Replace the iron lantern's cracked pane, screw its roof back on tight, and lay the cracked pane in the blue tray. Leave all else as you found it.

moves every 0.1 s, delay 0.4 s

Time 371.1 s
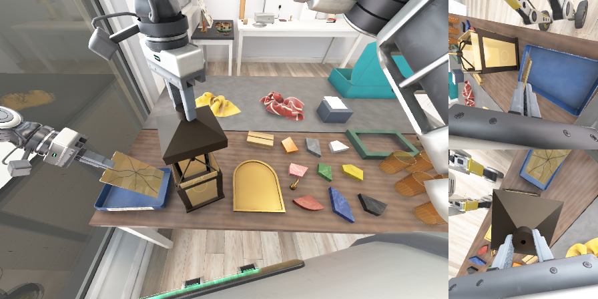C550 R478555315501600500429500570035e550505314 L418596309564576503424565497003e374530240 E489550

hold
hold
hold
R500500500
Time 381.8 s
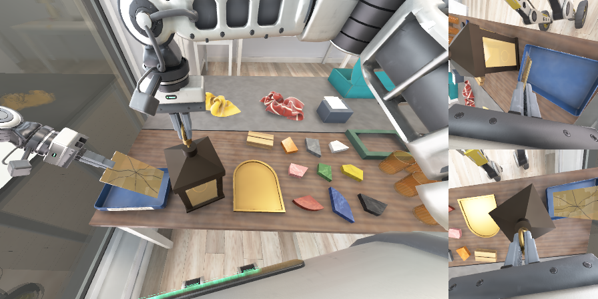C550 R477567312500600500400500491007e549511316 L418596309564576503424564497003e374530240 E489550

R501505500
R500504500e501499500
Re500496499
R500500500
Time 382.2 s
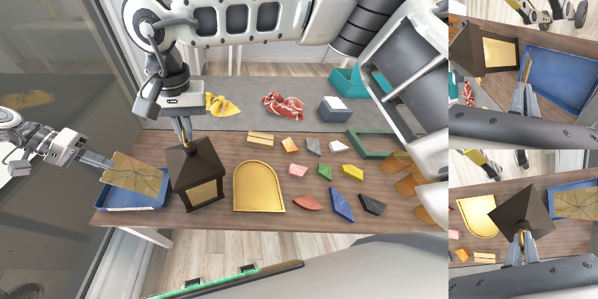C550 R477569312500600500400500492007e549512316 L418596309564576503424564497003e374530240 E489550

hold
hold
R500500500500524500500
R500500500500548500500
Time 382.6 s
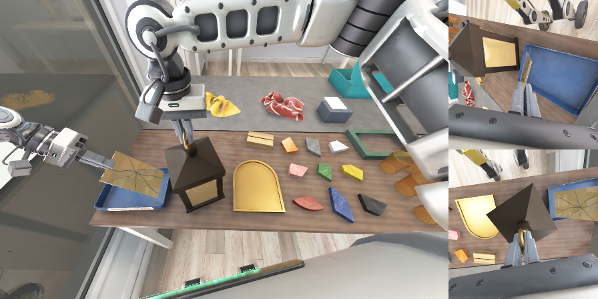C550 R477571312500600500400500492007e549512316 L418596309564576503424565497003e374531240 E489550

R500500500500558500500
R500500500500559500500
R500500500500559500500
R500500500500559500500e499488496
R500500500500560500500
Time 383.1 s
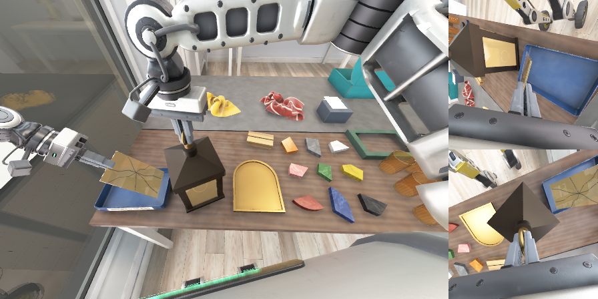C550 R477571312500600500401500515007e549510315 L418596309564576503424564497003e374530240 E489550

R500500500500560500500
R500500500500559500500e498486494
R500500500500559500500
R500500500500559500500
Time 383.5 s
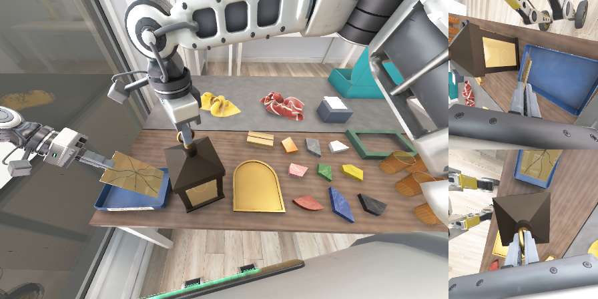C550 R477571312500600500457500590007e549506314 L418596309564576503424564497003e374531240 E489550

R500500500500559500500
R500500500500559500500
R500500500500559500500e496484491
R500500500500560500500
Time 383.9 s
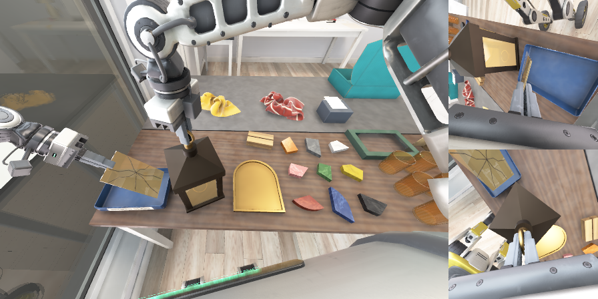C550 R477571312500600500532500595007e548501312 L418596309564576503424564497003e374531240 E489550

R500500500500552500540
R500500500500510500540
R500500499500466500534
R500500500500444500500
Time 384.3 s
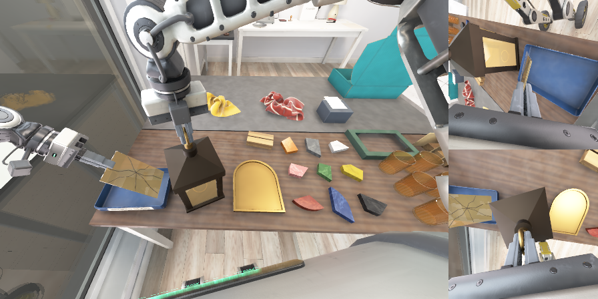C550 R477571312500600500596500526007e546495309 L418596309564576503424564497003e374531240 E489550

R501500500500439500500
R501500500500439500500e504513507
R500500500500439500500
R500500500500439500500
